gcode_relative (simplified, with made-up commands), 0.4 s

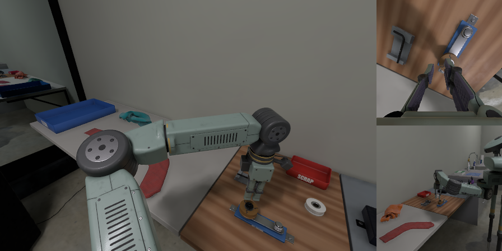R 657 -100 93, 9 -1 -100, -99 -8 -9, 24. Base. Camera 246 18 523, 87 18 -46, 20 -98 0

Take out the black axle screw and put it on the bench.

G91 G1 X-18.5 Y1.4 Z-15.1 A0.4 B4.3 C4.9 S24.0
